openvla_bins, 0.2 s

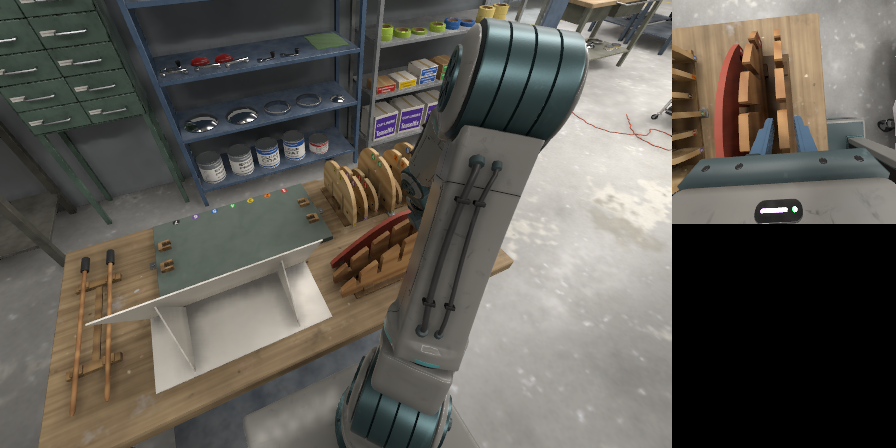R 246 23 804, 32 53 79, 42 67 -62, 28. Base. Camera 1610, 0 -67 -74

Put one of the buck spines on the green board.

128 132 132 128 128 128 66 128 128 128
